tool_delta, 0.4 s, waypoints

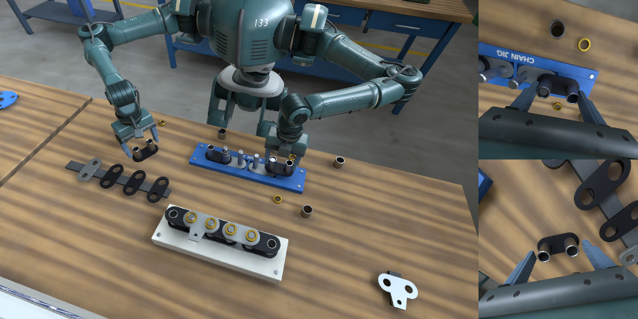R -299 632 546, 1 100 0, -72 1 -70, 90. L 149 597 463, 0 100 0, 96 0 -28, 74. Base. Camera 673, 3 78 62, 100 -4 0

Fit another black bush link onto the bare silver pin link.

R500500505500500500473 L500500521500500500510
